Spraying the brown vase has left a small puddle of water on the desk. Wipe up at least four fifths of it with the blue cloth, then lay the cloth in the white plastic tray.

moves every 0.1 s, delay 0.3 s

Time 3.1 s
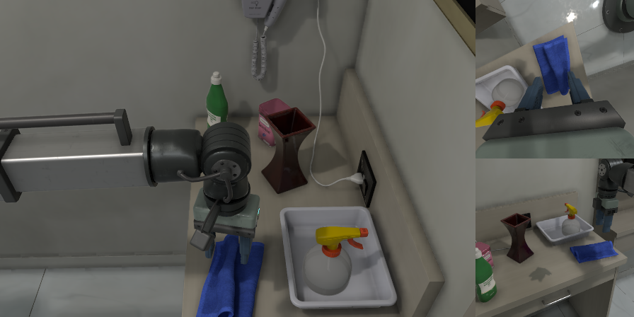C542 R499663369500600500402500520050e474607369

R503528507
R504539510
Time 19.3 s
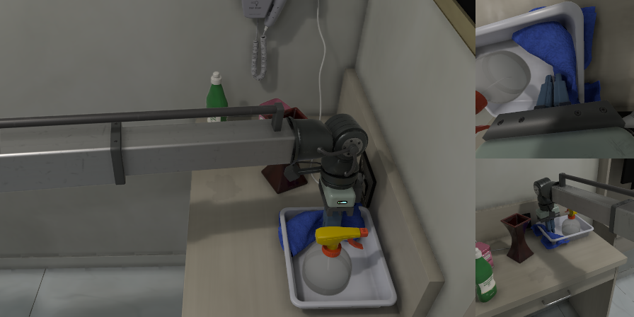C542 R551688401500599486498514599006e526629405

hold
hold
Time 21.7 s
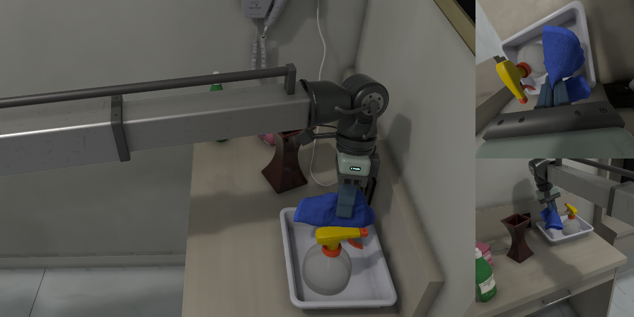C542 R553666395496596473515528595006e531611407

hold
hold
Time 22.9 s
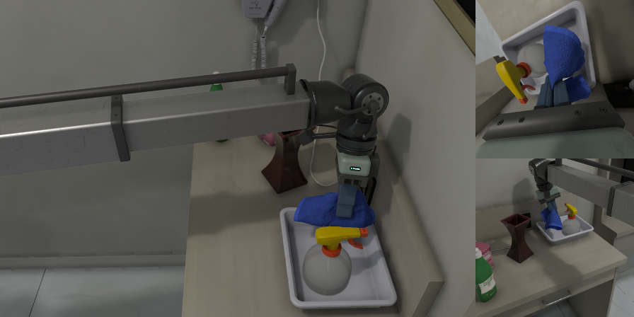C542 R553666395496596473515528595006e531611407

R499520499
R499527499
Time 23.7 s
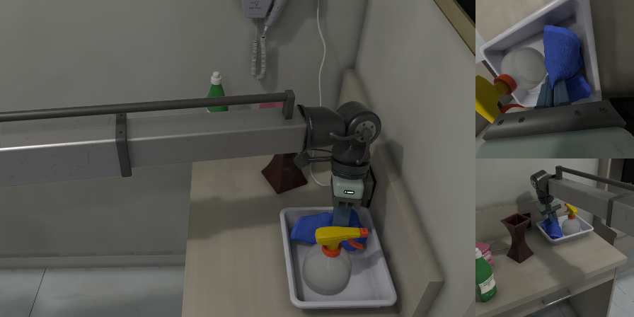C542 R553682395496596472515528595006e531626406

R500506500
hold
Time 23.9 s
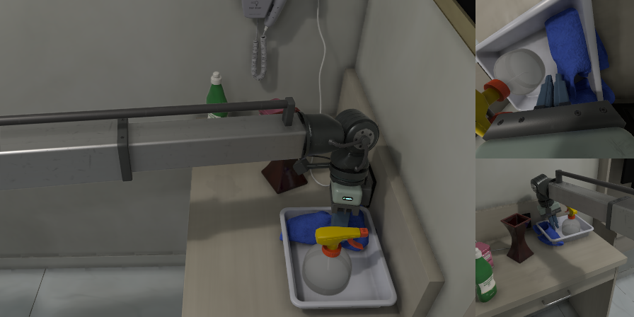C542 R553685395496596472515528595006e531628406

hold
hold
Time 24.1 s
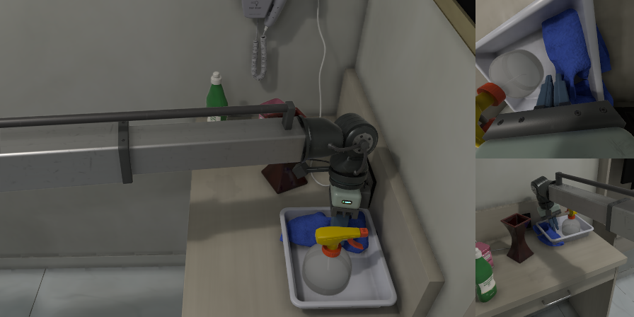C542 R553686395496596473515528595006e531630406

hold
hold
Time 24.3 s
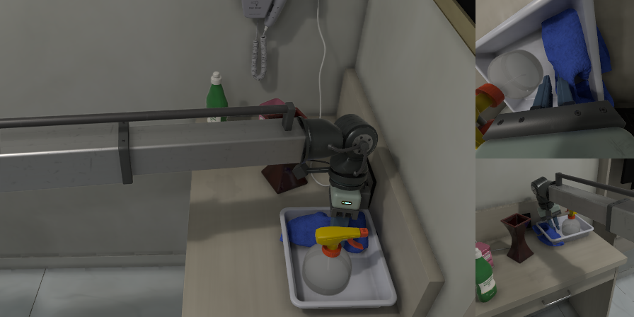C542 R553687395496596473515528595019e531630406

hold
R500494502
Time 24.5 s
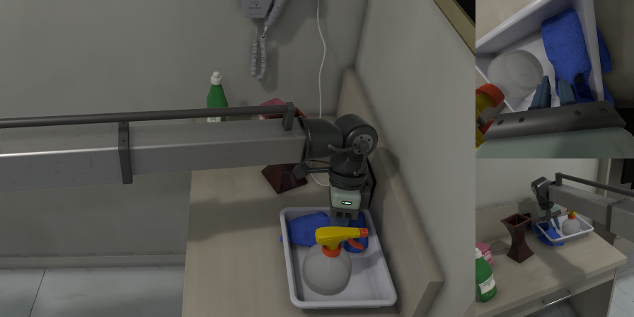C542 R553687395496596472515528595019e531630406

R500486504
R500473507
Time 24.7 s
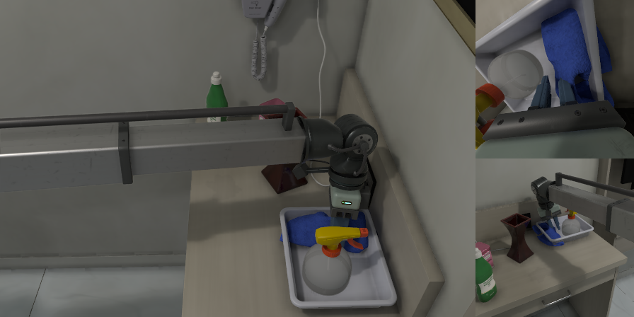C542 R553687395496596472515528595019e531630406

R499462510500500500520
R492454510
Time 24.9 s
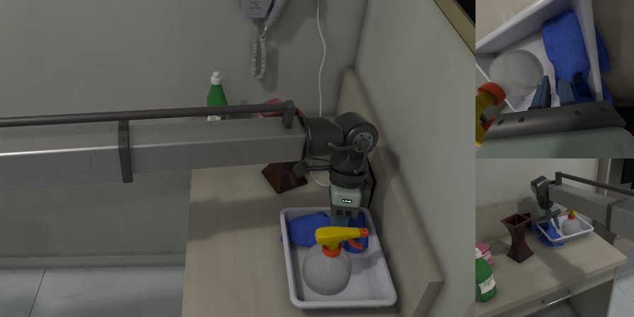C542 R553684395496596472515528595019e531627407

R485451509500500500540
R481453506
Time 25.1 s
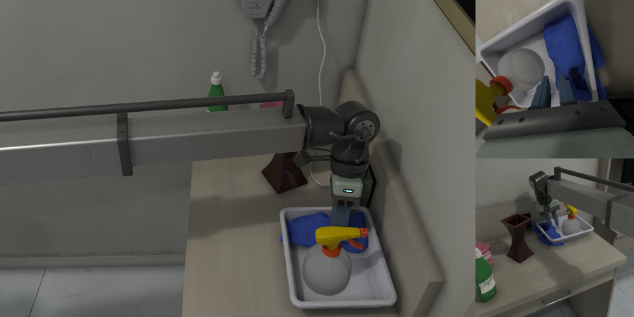C542 R553678397496596472515528595019e531624407

R481461505500500500540
R485471504500500500537
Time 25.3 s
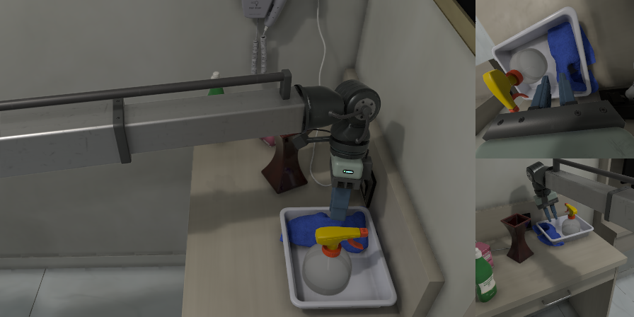C542 R550668399496596473515528595019e529616410

R491482502
R497492501
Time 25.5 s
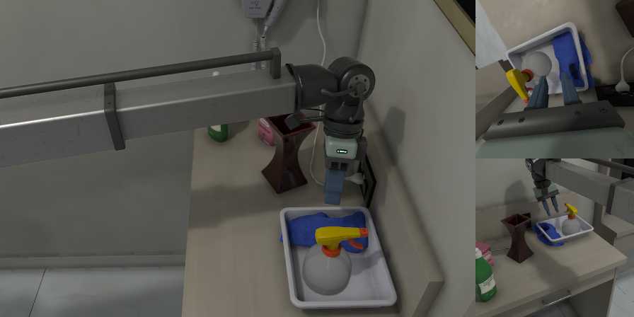C542 R546659400496596473515528595033e525606411

hold
hold
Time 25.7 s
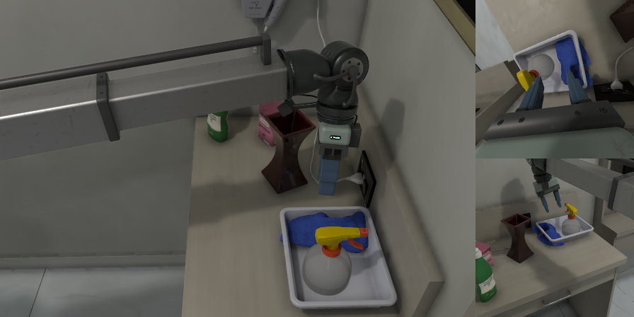C542 R544653401496596473515528595051e522600412

hold
hold
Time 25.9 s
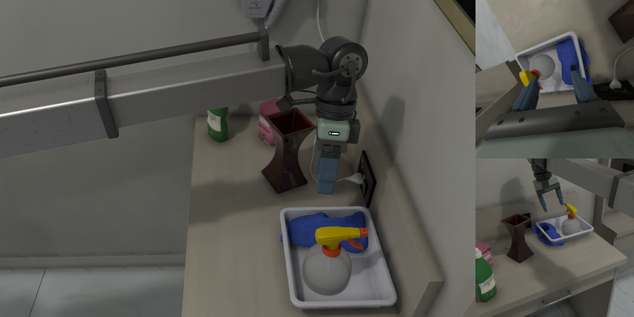C542 R543652401496596473515528595065e521598412

hold
hold
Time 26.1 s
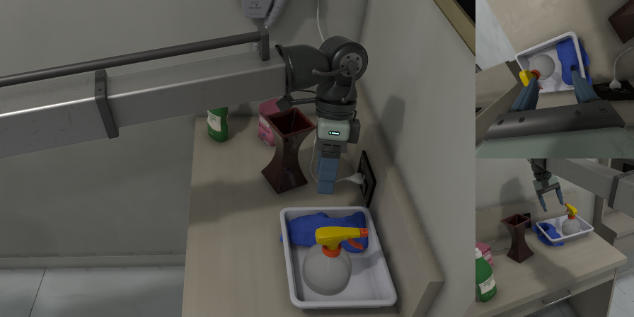C542 R543652401496596473515528595065e521598412

hold
hold
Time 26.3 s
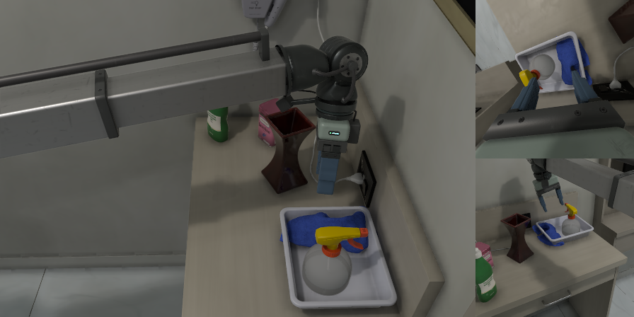C542 R543652401496596473515528595065e521599412

hold
hold
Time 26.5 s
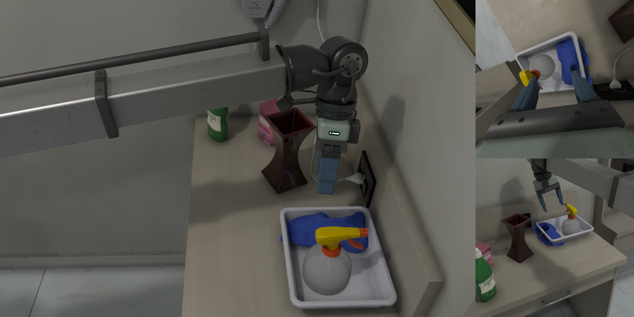C542 R543652401496596473515528595065e521599412

hold
hold
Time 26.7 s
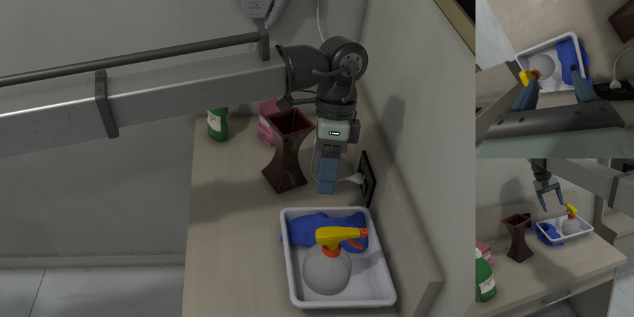C542 R543652401496596473515528595065e521599412

hold
hold
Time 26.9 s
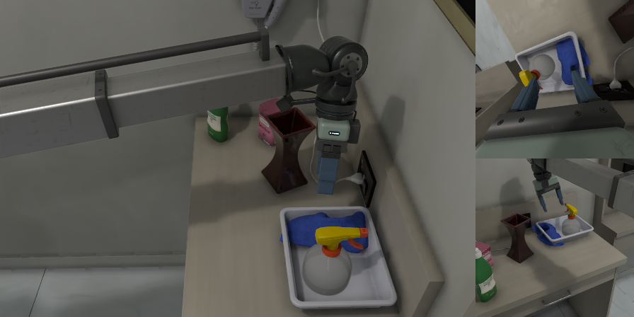C542 R543652401496596473515528595065e521599412

hold
hold
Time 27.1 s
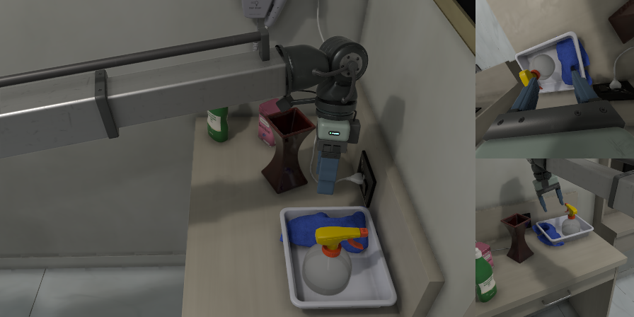C542 R543652401496596473515528595065e521599412

hold
hold
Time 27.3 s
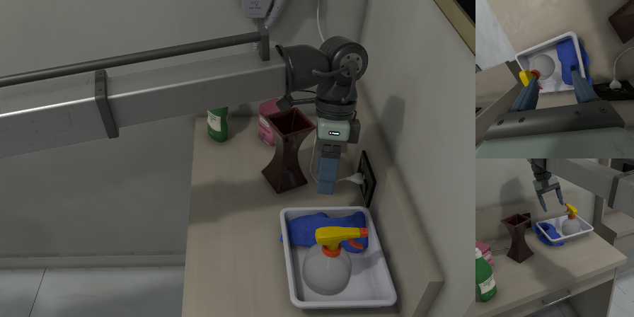C542 R543652401496596473515528595065e521599412

done
